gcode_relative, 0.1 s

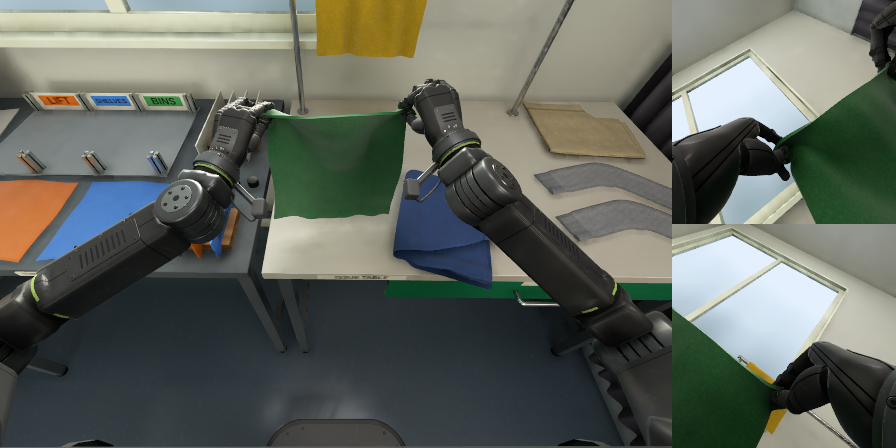R 588 -115 1105, 85 28 -45, 43 14 89, 0, tips 13 30 105, 18 41 105, 3 39 105, -10 38 103, -23 69 92. L 578 120 1076, 85 -28 -45, -43 14 -89, 0, tips 18 -57 96, 17 -71 108, 4 -32 102, -10 -56 103, -24 -58 92. Base. Head 0 53. Camera 128 0 1392, 60 0 -80, 0 -100 0

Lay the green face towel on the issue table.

T1 G91 G1 X2.4 Y1.9 Z-9.3 A-0.7 B1.6 C-0.1 S0.6
T2 G91 G1 X2.1 Y1.3 Z-9.3 A0.4 B1.7 C0.0 S0.0
